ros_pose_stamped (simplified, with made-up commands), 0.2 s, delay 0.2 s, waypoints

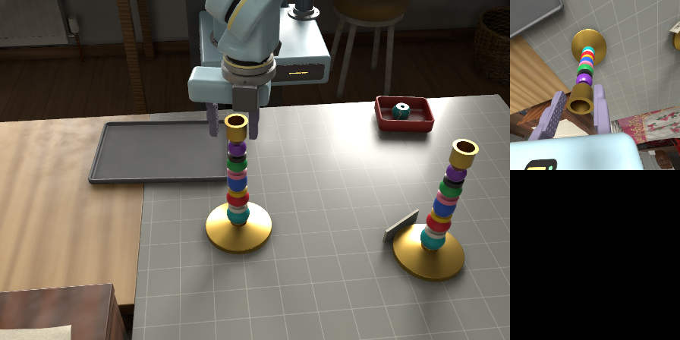R 718 -40 211, 0 0 -100, 22 98 0, 44. Camera 1293 -91 656, -74 8 -67, 10 100 0
pose: {position: {x: 0.7182, y: -0.0399, z: 0.2111}, orientation: {x: 0.108, y: 0.994, z: 0.002, w: 0.001}}
gripper: {position: 0.0442}

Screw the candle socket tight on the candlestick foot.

pose: {position: {x: 0.7022, y: -0.0436, z: 0.2111}, orientation: {x: -0.328, y: 0.945, z: -0.002, w: 0.000}}
